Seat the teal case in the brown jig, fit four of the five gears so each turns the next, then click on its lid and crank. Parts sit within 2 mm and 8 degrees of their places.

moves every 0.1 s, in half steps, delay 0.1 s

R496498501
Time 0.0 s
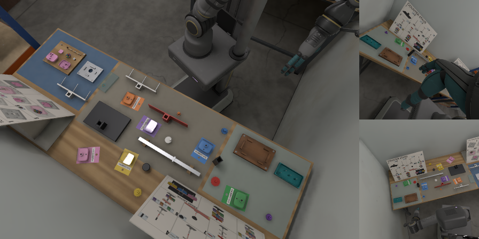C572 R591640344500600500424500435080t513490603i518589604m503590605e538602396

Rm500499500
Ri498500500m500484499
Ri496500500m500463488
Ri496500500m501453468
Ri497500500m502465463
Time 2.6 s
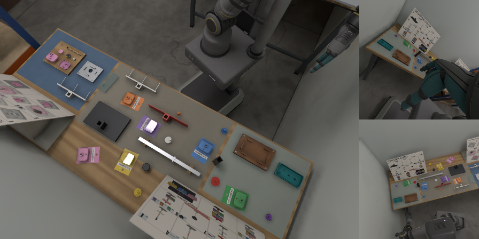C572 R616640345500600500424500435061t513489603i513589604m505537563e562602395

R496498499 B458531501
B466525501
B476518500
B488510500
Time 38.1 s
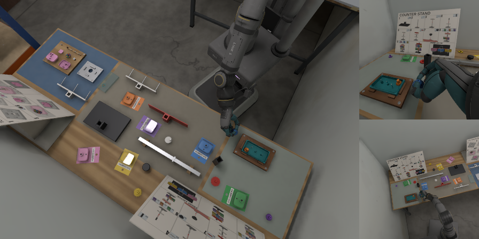C572 R550690299557569456438500421000t514528590i516547591m506536556e558602390

R537500478502548499500
R537500476502548499500
R537502476499548498500
R535502477500548500500e585512483
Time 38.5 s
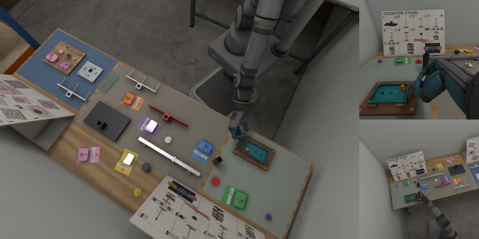C572 R557690294543570443419501441000t514528590i516546591m506536556e566601390

R532500476500548500500
R534498475500548500500
R536496473498550501500
R538498472498548501500
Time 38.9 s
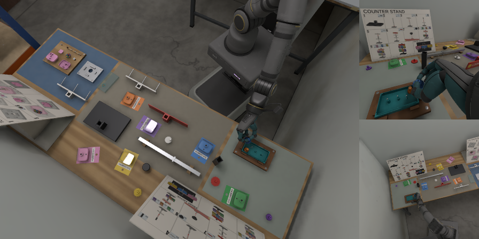C572 R562691290526570433406502465000t514528590i516546591m506536556e580604387

R534506475500546500500
R525530484502534499500t501504498m500501500e550540472
R513548494502520499500
R504542499
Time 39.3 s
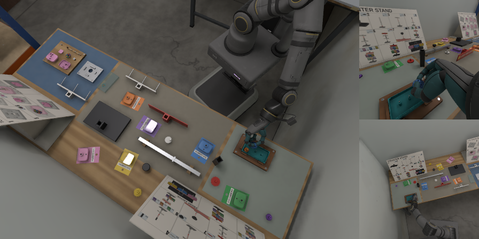C572 R568693286510570429401502488000t515529590i516546591m506537556e592610384

hold
hold
hold
hold
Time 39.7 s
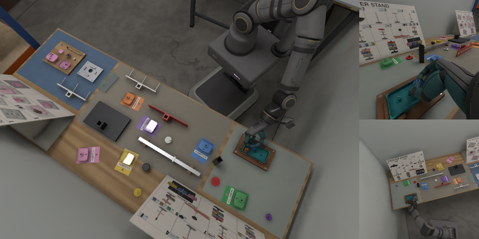C572 R568697286508570429400502490001t515529590i516546591m506537556e596613381

R498500501501498496500
R498502501502498493500
R498502501503496491500
R498502501503496491500
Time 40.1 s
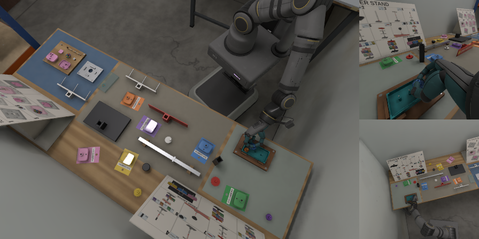C572 R568698286510570429401504490001t515529590i516546591m506537556e595613381

hold
hold
hold
R498500501
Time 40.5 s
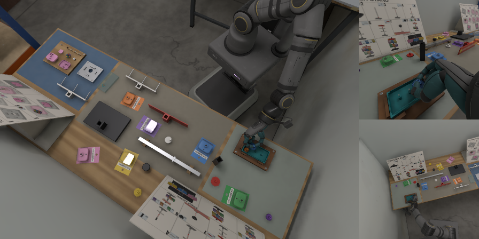C572 R568698286514571431401508488001t515529590i516547592m506537556e594612381

R498502501499500502500
R498502501499498504500
R500502500499498504500
R498502501i500498500
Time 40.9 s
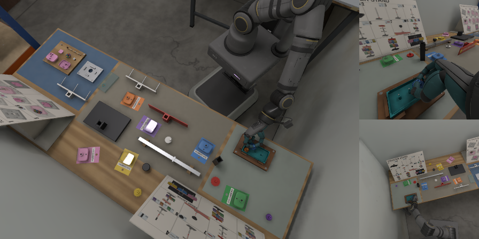C572 R568698286513571431401506487001t515529590i516547592m506537556e594613381

R498506501
R498508501t501503499
R498508501m500500501
hold
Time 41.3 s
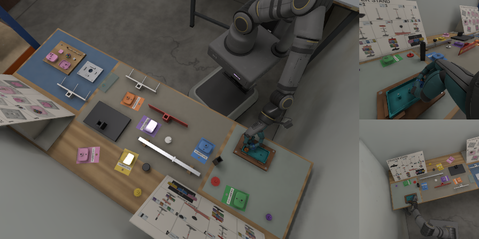C572 R568699286513571430401505487000t516530590i515547592m506537556e595613381

Ri501497499
hold
Rm500500499
Rt499503499
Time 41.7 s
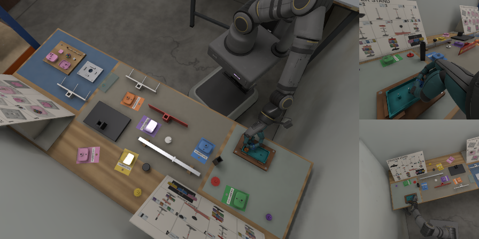C572 R568699286513570430401505487000t516529590i516546592m506537557e595614381

hold
R498502501
R500498500
R498494501
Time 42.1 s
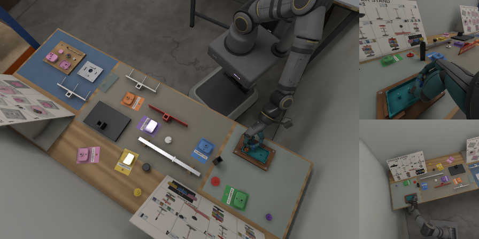C572 R568699286513571430401505487000t516529590i516546592m506537556e595613381

R498490501
R498488501t500502499
hold
Rm500500501
